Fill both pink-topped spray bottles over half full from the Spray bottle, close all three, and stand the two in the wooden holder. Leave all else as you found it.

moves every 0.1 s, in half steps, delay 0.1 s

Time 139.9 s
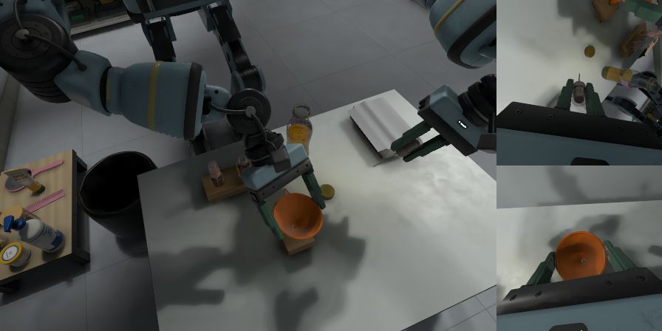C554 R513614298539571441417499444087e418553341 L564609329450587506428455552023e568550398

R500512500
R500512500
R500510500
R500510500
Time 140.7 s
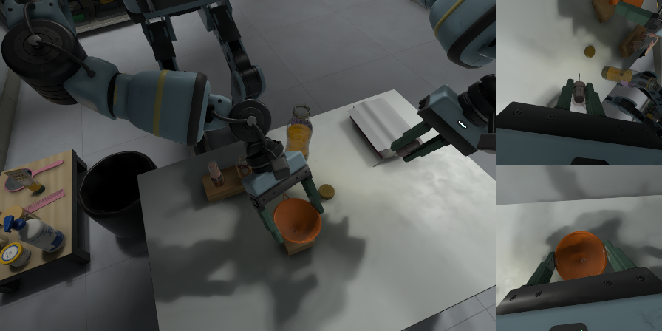C554 R513619298539571441417499444087e419555342 L564609329450587506428455552023e568550398

hold
hold
R500500500501500498517
hold
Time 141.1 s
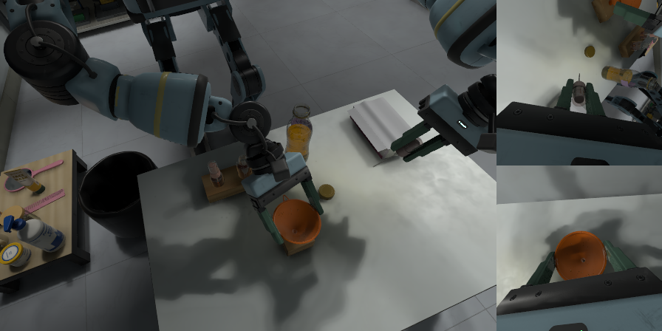C554 R513620298539571442417500444096e419556342 L564609329450587506428455552023e568550398

R500500500500500500500
hold
R499498502 L497500500
R492488511 L482496501500496497500
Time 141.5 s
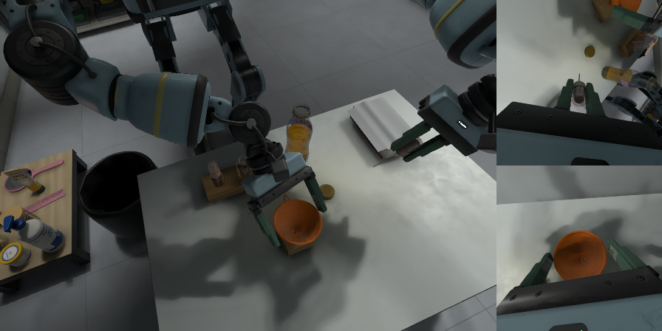C554 R513620298539571442417500444104e419556342 L564609329450587506428455552023e568550398

R486474522 L462494504500492493500e527514533
R481464528498500499500 L441488508498488489500e533516540
R479460531497500498500 L424486510500486487500
R472460547492500494500 L412480511499484484500
